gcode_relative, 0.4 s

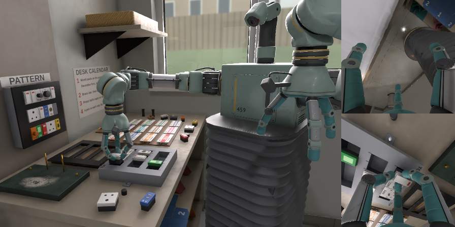R 489 -298 76, 0 0 -100, 48 -88 0, 21, tips 0 -17 146, 17 9 147, -17 10 147. L 360 221 228, 0 0 -100, 0 -100 0, 142, tips 0 82 147, 71 -41 147, -71 -41 147. Base. Camera 860 338 398, -68 -69 -24, -70 71 -3

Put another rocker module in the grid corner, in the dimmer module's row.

T1 G91 G1 X0.0 Y-0.7 Z-5.8 A0.0 B0.0 C0.0 S6.7
